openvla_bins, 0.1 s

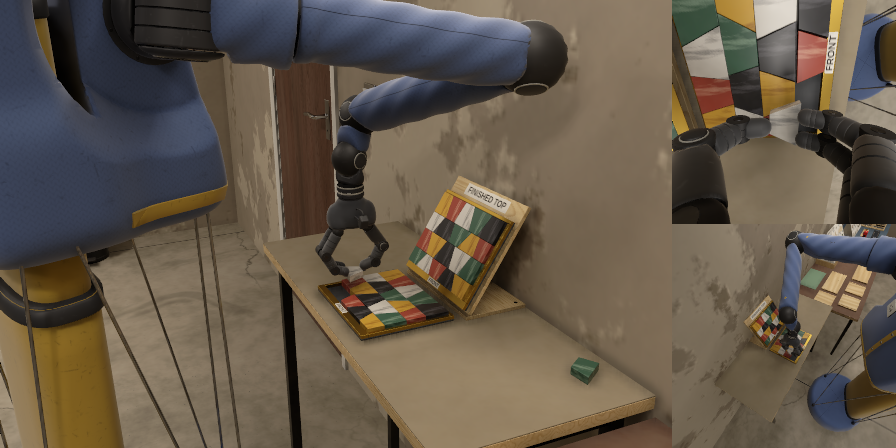R 40 106 1544, 5 94 34, -96 14 -25, 29, tips 0 -27 159, 15 25 161, -15 25 160. Base. Camera 669, -4 -94 -33

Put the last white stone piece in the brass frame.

123 132 121 128 125 126 24 128 128 128 128 128 128 128 128 128 128 128 128
